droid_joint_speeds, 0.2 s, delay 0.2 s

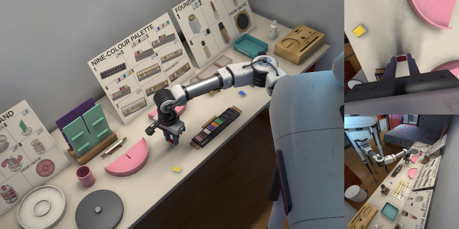R joints -21 89 -90 94 -91 90 -31, 443 504 812, 0 0 -100, 56 83 0, 29. Torso joints 560. Base. Camera -369 347 1909, 65 11 -75, 4 -99 -11

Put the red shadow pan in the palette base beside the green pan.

[0.55, 0.03, 0.04, 0.40, 0.07, 0.03, 0.03, 0.81, 0.000, 0.000, 0.000, 0.00]
